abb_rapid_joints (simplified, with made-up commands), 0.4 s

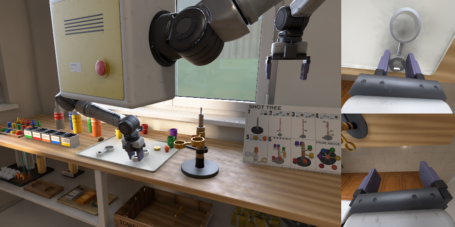R joints -21 125 15 124 114 -65 20, 398 -364 1238, 0 0 -100, 34 -94 0, 94. L joints 26 53 -83 123 18 -75 89, 290 226 839, 25 5 -97, 17 -98 0, 38. Torso joints 561. Base. Camera -432 -508 1294, 78 58 -23, 59 -81 0
T_ROB_R: MoveAbsJ [-21.2,125.3,15.5,123.8,113.8,-65.2,20.0], v10, fine, tool0;
T_ROB_R: g_MoveTo 94.0;
T_ROB_L: MoveAbsJ [25.9,52.5,-82.7,122.7,17.6,-74.8,89.5], v10, fine, tool0;
T_ROB_L: g_MoveTo 38.0;
Set_torso [561.2];
Set_base [0.0,0.0,0.0];

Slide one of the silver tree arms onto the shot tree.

T_ROB_R: MoveAbsJ [-21.2,125.3,15.5,123.8,113.7,-65.2,20.0], v10, fine, tool0;
T_ROB_L: MoveAbsJ [38.7,52.5,-83.5,133.3,29.9,-81.0,71.6], v300, fine, tool0;
T_ROB_L: g_MoveTo 34.1;
Set_base [0.0,-0.1,0.0];
